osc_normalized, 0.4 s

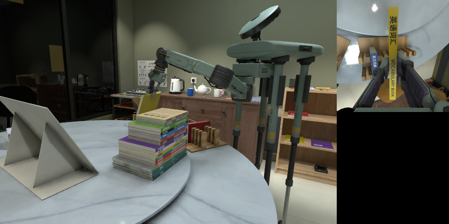R 727 -219 217, 19 -29 -94, 51 -78 35, 14. Base. Camera 1203 956 379, -44 -88 -21, -90 45 1

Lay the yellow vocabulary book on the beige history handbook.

[0.025, 0.602, 0.044, -0.287, -0.184, -0.010, 1.00, 0.000, 0.000, 0.000]
